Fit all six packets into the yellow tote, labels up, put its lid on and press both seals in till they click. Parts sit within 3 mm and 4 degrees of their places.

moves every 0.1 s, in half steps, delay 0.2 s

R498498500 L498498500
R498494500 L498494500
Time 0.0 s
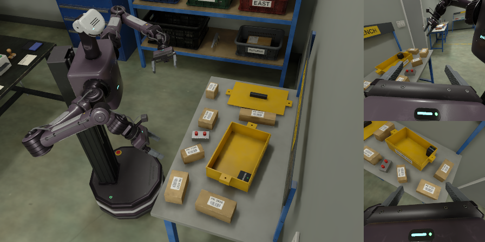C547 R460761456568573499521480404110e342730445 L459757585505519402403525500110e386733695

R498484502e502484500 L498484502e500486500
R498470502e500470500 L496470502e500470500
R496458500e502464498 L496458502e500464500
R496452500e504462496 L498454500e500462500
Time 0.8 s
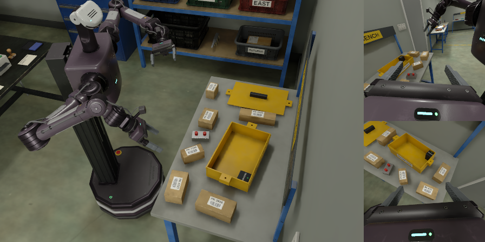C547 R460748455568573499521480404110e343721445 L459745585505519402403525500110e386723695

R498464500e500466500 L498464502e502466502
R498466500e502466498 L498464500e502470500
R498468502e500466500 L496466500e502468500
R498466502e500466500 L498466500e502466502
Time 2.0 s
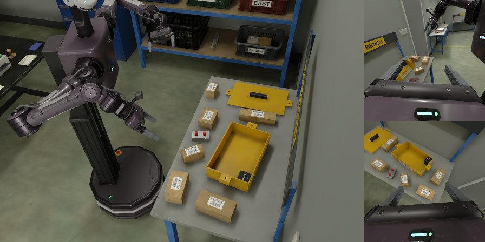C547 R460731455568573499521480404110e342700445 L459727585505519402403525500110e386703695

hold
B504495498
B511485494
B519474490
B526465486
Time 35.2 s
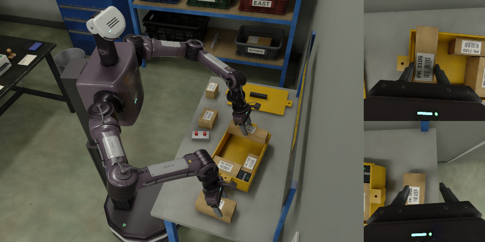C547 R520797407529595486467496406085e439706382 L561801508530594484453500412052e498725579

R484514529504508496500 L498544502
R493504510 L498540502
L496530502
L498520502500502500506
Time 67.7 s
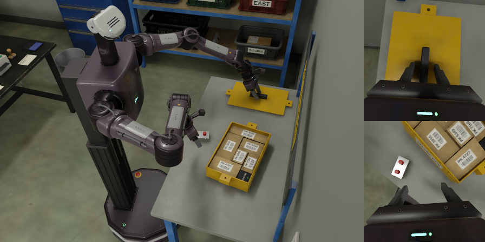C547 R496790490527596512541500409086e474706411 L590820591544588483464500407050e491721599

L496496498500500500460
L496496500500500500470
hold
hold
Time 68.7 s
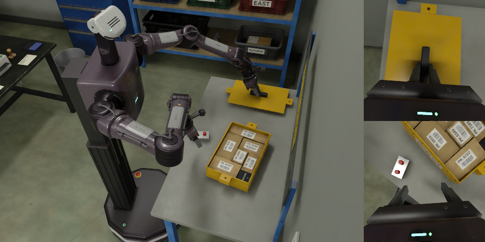C547 R496790490527596512541500409086e474706411 L590815591544588483464500407020e491717602

L463434402500540500500
L457464381500550500500
L455482375500554500500
L453494373500554500500
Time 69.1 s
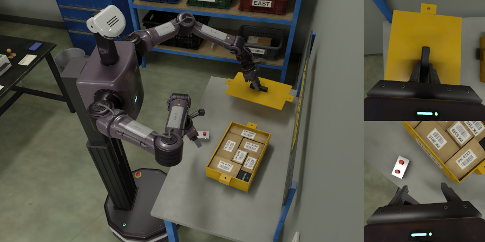C547 R496790490527596512541500409086e474706410 L586796579540588476448500414020e488704608

L451496377498554500500
L451494377498554500500
L451494379500554500500
L451496379500554500500
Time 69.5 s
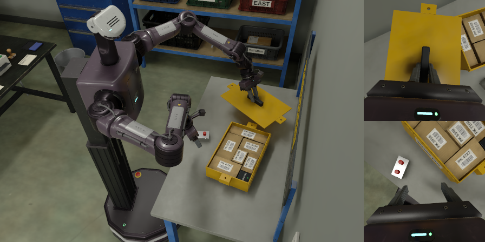C547 R496790490527596512541500409086e474706411 L577794556529589463421500438020e491701603

L451496377500554500500
L451496379498552500500
L451496381498552498500
L450498385500552498500
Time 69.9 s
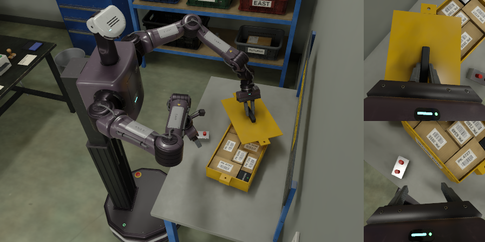C547 R496790490527596512541500409086e474706411 L566794526508589454402500481020e497699591

L452496389500550500500
L454496395500548500500
L459500406498542500500
L468508430498532500500
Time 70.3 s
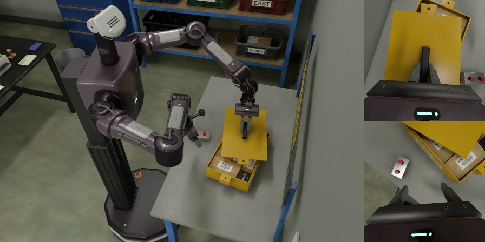C547 R496790490527596512541500409086e474706411 L556794500490588454402500521020e501699572

L478514457500520498500
L489508481500510498500
hold
L498496504
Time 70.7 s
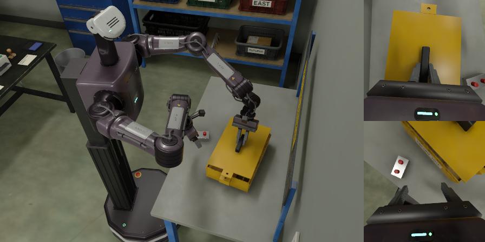C547 R496790489527596512541500409086e474706411 L549796484479588458411500545020e502701555

hold
hold
hold
L498498504
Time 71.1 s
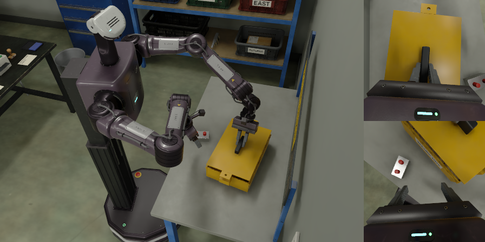C547 R496790490527596512541500409086e474706411 L549797483478588459412500547020e501702554

L498498506
hold
hold
hold
L496506504500500502500
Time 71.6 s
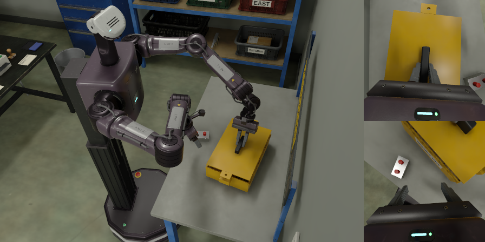C547 R496790490527596512541500409086e474706411 L549797483478588459412500547020e501702554

L494518504
L496520504
L498514504
L498510502
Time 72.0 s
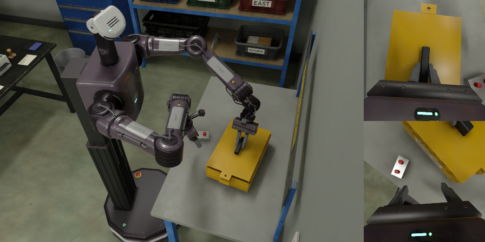C547 R496790489527596512541500409086e474706411 L548800484478588459412499547020e501704553

L496510502500500500528
L494506502
hold
hold
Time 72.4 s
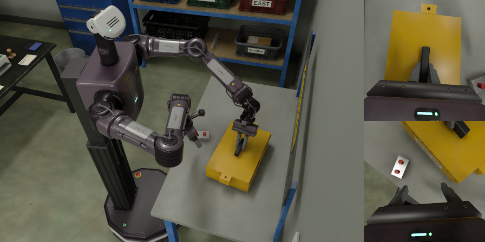C547 R496790490527596512541500409086e474706411 L549803484478588459412500547020e501706552

hold
hold
L498498502
hold
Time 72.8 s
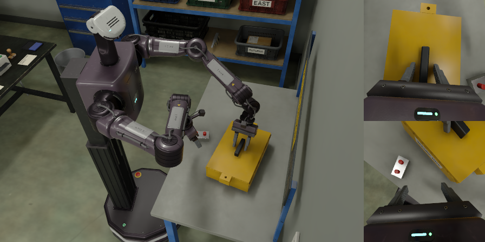C547 R496790490527596512541500409086e474706411 L548803484478588459412499547047e501706552

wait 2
R499510522500498500491 L496474502
R499524548500494498475 L496448502
R500536576502488496500 L498422504
R501546594502484496460 L498410504
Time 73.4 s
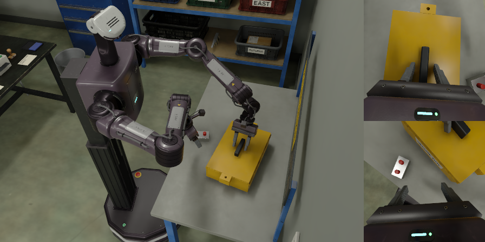C547 R496791491527596512542500409086e475707412 L548801484477588459412499547048e501705553

R500550600502484496472 L498420502
R501548594502486496479 L496444502
R500538574502488496500 L496470500
R501524552502492496500
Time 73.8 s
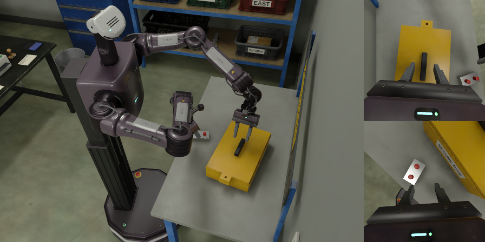C547 R497800507527595516550500413052e482714428 L549786484478588459412500547048e501694557

R501510526502496498500
R498502506 L496500500
hold
hold
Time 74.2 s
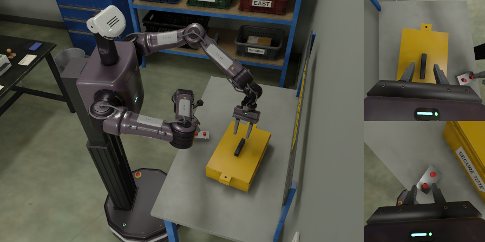C547 R497807522528594519556500417038e484719439 L549780484478588459412499547048e501691557

hold
hold
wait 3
R498520498
R498542496
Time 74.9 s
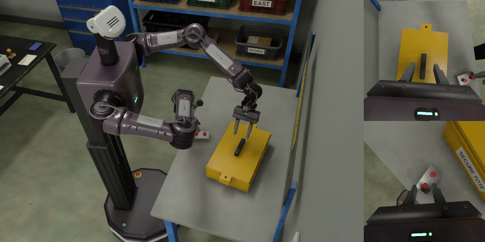C547 R497807522528594519556500417038e484719439 L549781484477588459412499547048e501691557

R496546496
R498536498500500500462
R498520500
hold
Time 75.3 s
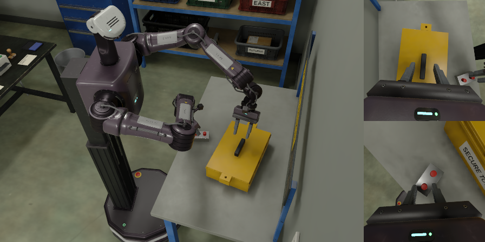C547 R497814522528594519556500417038e483723439 L549781484477588459412499547048e501691557

hold
hold
hold
hold
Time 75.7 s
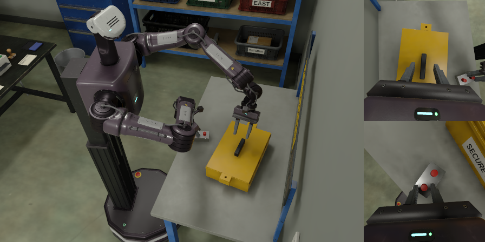C547 R497817522528594519556500417024e483724439 L549781484477588459412499547048e501691557

hold
R498496500
R498476500
R498452500e506472498
R498430500e508460494
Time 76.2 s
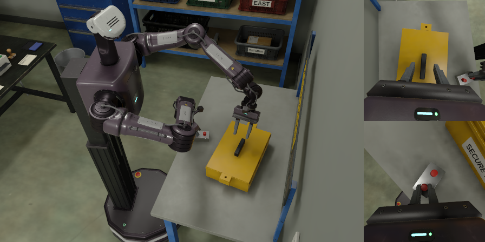C547 R497816521528594519556500417016e483724439 L549781484477588459412499547048e501691557

R498416496e507454488
R512414469500506500500
R524424437500514502500
R535454406500520502500
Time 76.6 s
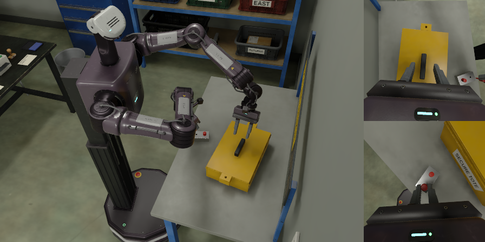C547 R497803521528594519556500417016e484716437 L549781484477588459412499547048e501691557

R544484388498524502500
R547498380498528502500
R545500380498528500500
R545500382500526500500
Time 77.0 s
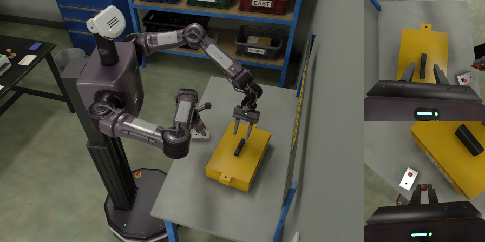C547 R505792503529594515544500410016e480709421 L549781484477588459412499547048e501692557

R544498384500526500500
R547498382498526498500e451492441
R544500384498526498500e455490451
R544500388500526498500
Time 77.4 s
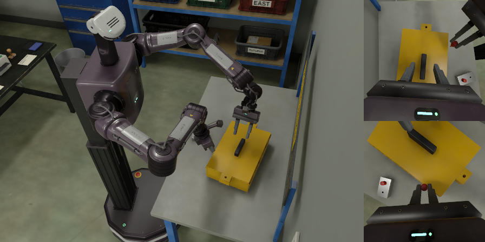C547 R517792473532595508522501403016e469708403 L548781484478588459412499547048e501691557

R540500398500524498500
R530506422498518498500
R519510449498512498500
R507508476
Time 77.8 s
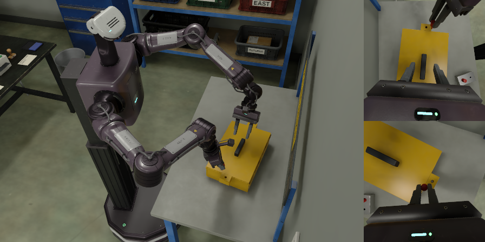C547 R526793449534594502504500400016e458707394 L549781484478588459412499547048e501692557

hold
hold
R498498504
hold
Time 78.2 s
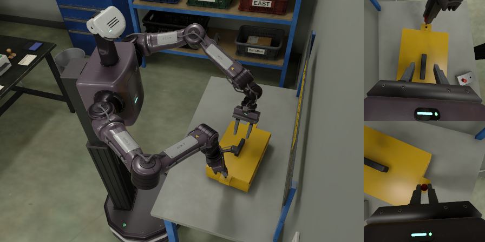C547 R528794444534594500500500400016e456708392 L549781484477588459412499547048e501691557

hold
R498498504
R498498506
hold
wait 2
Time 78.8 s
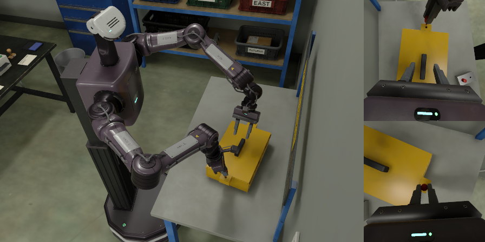C547 R528794445534594500500500400016e456708392 L549781484478588459412499547048e501691557

R498508502 L481510517504486500500
R498518504502502500500 L462522534510470501497
R498522506 L445532553514454501500
R498520504 L430540564516442501500
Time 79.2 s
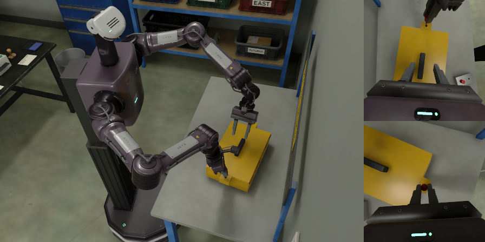C547 R528796445534594500500500400016e456708392 L546783486480589459408498540048e501691560

R498520502 L424546570516436501500e489510586
R496522500 L422548570514434499496e486516575
R498522500 L422550570510432499500e482522573
R500522500 L422550570506432498500
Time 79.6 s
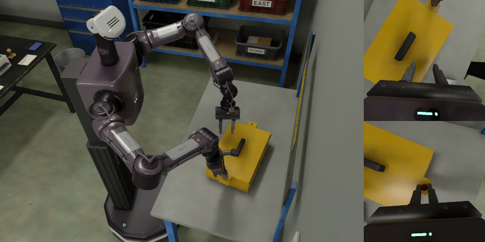C547 R528801445534594500500501400016e457710393 L531792500497594465400496496041e499691580

R500522502 L424546568502434496500
R500532502 L430544564500438494497
L447536549500450496500
L466526534498466498500
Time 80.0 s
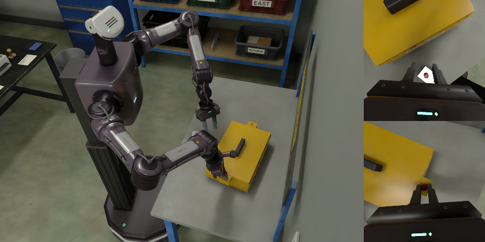C547 R528803445535593500499500400016e457712393 L516801513514595471412498453041e494697596

R498520502 L487514517498482498500
R498508502 L498504506
R498498502
R498490502
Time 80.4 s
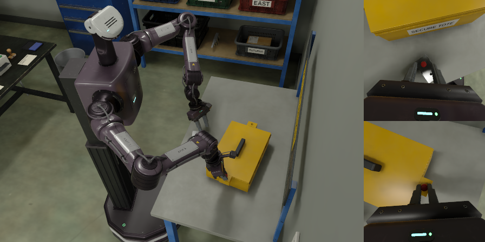C547 R528804445535593500499500400016e457712393 L508807521524594475428500430038e491702602

R498488504
hold
hold
R498488504
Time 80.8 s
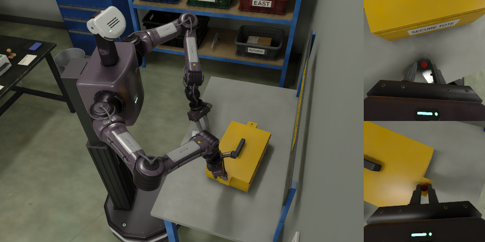C547 R528804445533594500500500400016e457712393 L508807521524594475428500430038e491702603

hold
hold
R498492502500500498522
hold
hold
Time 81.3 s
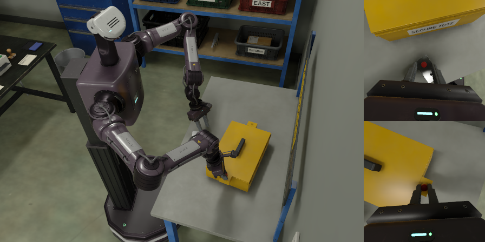C547 R528803445534594500500500400016e457712393 L508807521524594475428500430038e491702603

hold
hold
R496502500
L500500500
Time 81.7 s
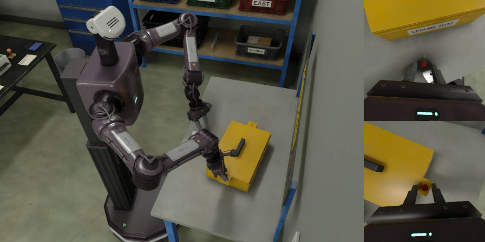C547 R528802445535594500500500400037e457711393 L508807521524594475428500430038e491702603

R496484500 L500516500
R496460500e502478502 L498538500
R498432502 L496546502e504538494
R498410502e498464498 L498542502500500500462e500538496
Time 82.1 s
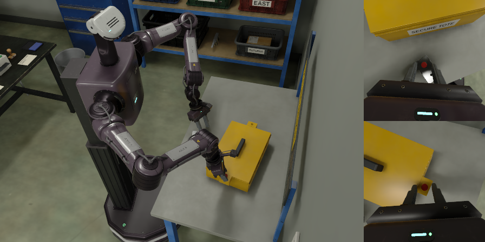C547 R528801445534594500500500400038e457711393 L508808521524594475428500430038e491703602

R498414502 L498524502e500522498
R500432502 L500508502e500506496
R496466500 Le500506500
hold
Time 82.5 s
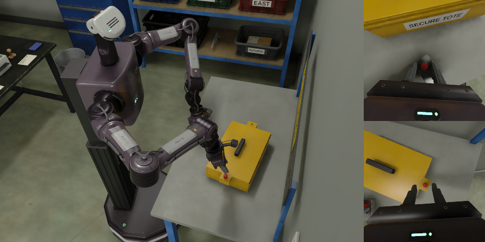C547 R528784445535594500500500400038e456703391 L508817521524594475428500430038e492709601

L498498500
hold
hold
hold
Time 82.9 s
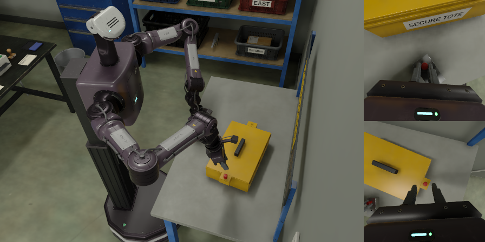C547 R528780445534594500500500400038e455702391 L508817521524594475428500430017e492710602

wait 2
L498484500
R498498500 L498464500
L498442500
L498428502
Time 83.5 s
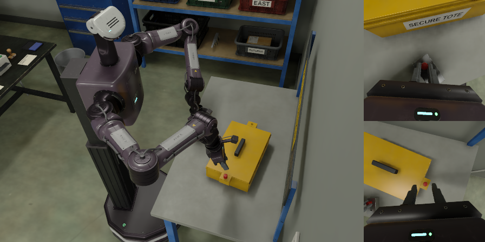C547 R528780445534594500500500400038e455702391 L508816521524594475428500430016e492709602

L516418501502494500500
L540414502502488502500e498452498
L570436502502480502500e505464488
L600470504502472502500e516482471
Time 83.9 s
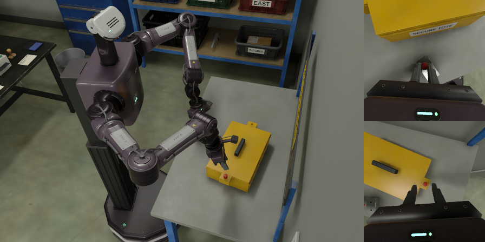C547 R528780445534594500500500400038e455702391 L509801521524594476429500429016e490702605

L614490504502468500500e522496461
L618496505500466500500e525502455
L616500504500466498500
L614498504500466498500
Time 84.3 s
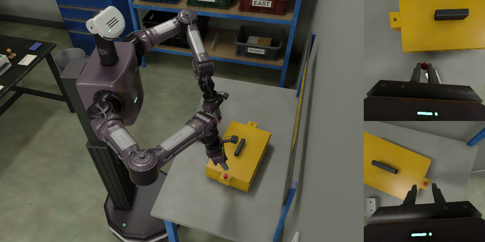C547 R528780445534594500500500400038e455702391 L526793521526595481442500419016e492697600

L608498504500468498500
L604500504500470496500
L582506505500476496500
L556510503498484498500
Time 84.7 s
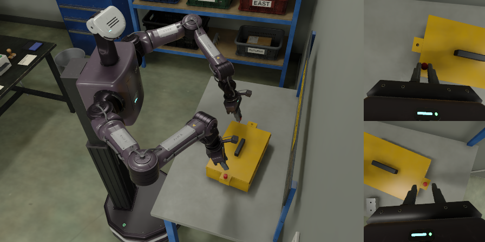C547 R528780445534594500500500400038e455702391 L555792522531595489467500405016e498699589

L528510504498492498500
hold
hold
hold
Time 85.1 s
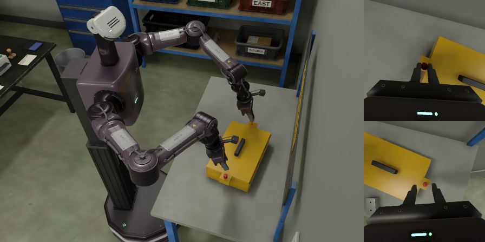C547 R528780445534594500500500400038e455702391 L569795522533594493480500402016e500702581

L498508502
L496518502502500498500
L496522502
L496518500500500500500
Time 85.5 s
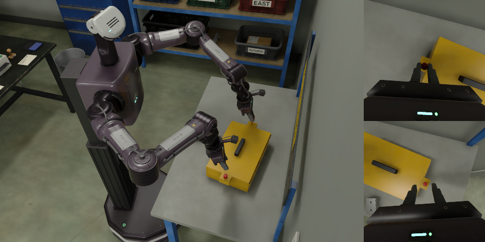C547 R528780445534594500500500400038e455702391 L569795523533594493480500402016e500702580

L498516500
L498518502
L496520502
L496518502
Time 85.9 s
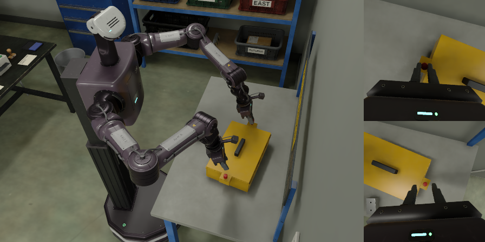C547 R528780445534594500500500400038e455702391 L569799523534594494480500402016e500705579

L498516500
L498518502
L498526502
L498534502
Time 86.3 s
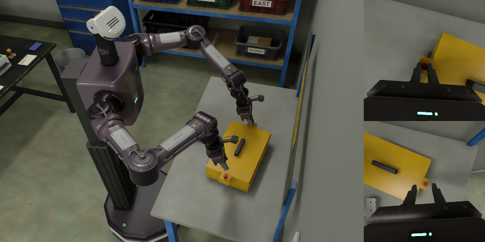C547 R528780445534594500500500400038e455702391 L569803523534594494480500402016e501707579

hold
hold
L498522504
L496512504e502500492
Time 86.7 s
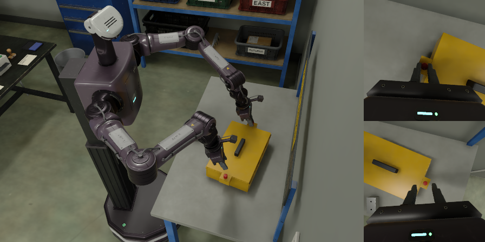C547 R527779445535594500500500400038e456702392 L569804523536593493481500402016e501708578

L496502502e500490494
L496492502e500492496
L496490502
hold
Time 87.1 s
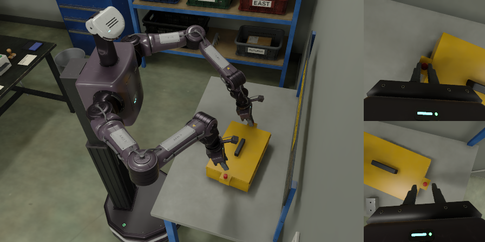C547 R528780445534594500500500400038e456702392 L569804523534594494480500402016e501706578

hold
hold
L496490502500500500522
hold
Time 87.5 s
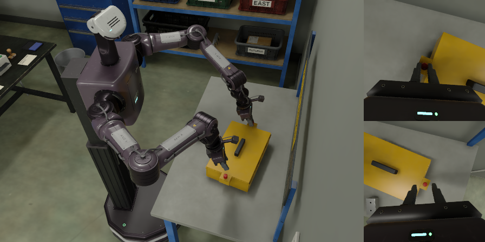C547 R528780445534594500500500400038e455701391 L569804523533594494480500402016e501706579

hold
hold
hold
L494498502500500500500
